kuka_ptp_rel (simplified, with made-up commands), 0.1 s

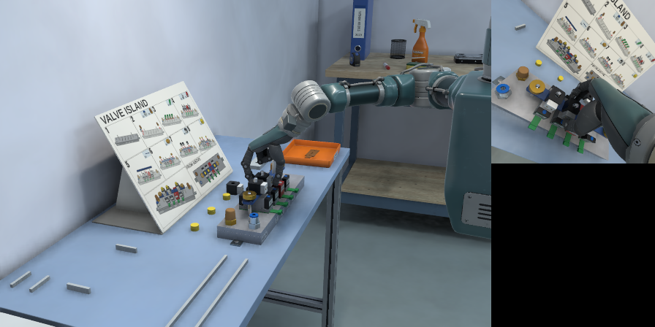R joints 74 65 -79 116 54 -64 51, 542 -210 90, 0 0 -100, 100 10 0, 43, tips 15 18 124, 24 76 125, 6 76 125, -10 41 56, -22 41 51. Torso joints 631. Base. Camera 51 859 556, 42 -84 -34, -89 -45 -1

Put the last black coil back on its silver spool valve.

GRIP(51.7)
SET_little({little_x 0.1, little_y -0.5, little_z 2.1})
